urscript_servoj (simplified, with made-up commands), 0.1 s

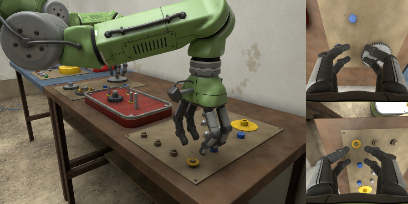R joints 36 -9 36 76 133 130 7, 399 -423 838, 0 1 -100, 0 100 1, 35, tips 18 -25 147, 18 26 147, -18 26 146, -18 -25 147. L joints 12 44 -8 58 142 114 41, 622 309 846, 0 0 -100, 0 100 0, 35, tips 18 25 146, 18 -25 147, -18 -25 147, -18 26 146. Torso joints 768. Base. Camera 44 -706 1082, 59 74 -32, 78 -63 -1
right: servoj([0.6229, -0.1519, 0.6330, 1.3243, 2.3258, 2.2759, 0.1277])
right: rq_move(184)
right: set_thumb([0.018, -0.025, 0.147])
right: set_index([0.018, 0.026, 0.147])
right: set_middle([-0.018, 0.026, 0.146])
right: set_ring([-0.018, -0.025, 0.147])
left: servoj([0.2037, 0.7635, -0.1401, 1.0061, 2.4862, 1.9874, 0.7147])
left: rq_move(185)
left: set_thumb([0.018, 0.025, 0.146])
left: set_index([0.018, -0.025, 0.147])
left: set_middle([-0.018, -0.025, 0.147])
left: set_ring([-0.018, 0.026, 0.146])
set_torso([0.768])
set_base([0.000, 0.000, 0.0000])

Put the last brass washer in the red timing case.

right: servoj([0.6260, -0.1503, 0.6183, 1.3274, 2.3383, 2.2473, 0.1424])
right: rq_move(183)
right: set_ring([-0.018, -0.026, 0.146])
left: rq_move(184)
left: set_thumb([0.018, 0.026, 0.146])
left: set_index([0.018, -0.026, 0.147])
left: set_middle([-0.018, -0.026, 0.147])
left: set_ring([-0.018, 0.026, 0.147])
set_base([0.000, 0.000, 0.0001])
